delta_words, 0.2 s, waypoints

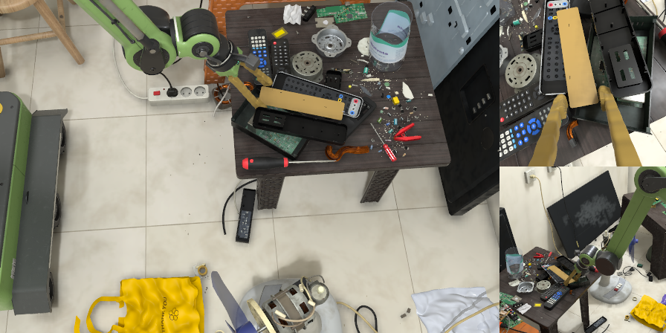R 42 1084 677, 52 86 0, -21 13 -97, 50. Camera 1544, 1 91 41, 100 -1 0

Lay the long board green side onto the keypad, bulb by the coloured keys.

R near 1 tipaway 0 close 14
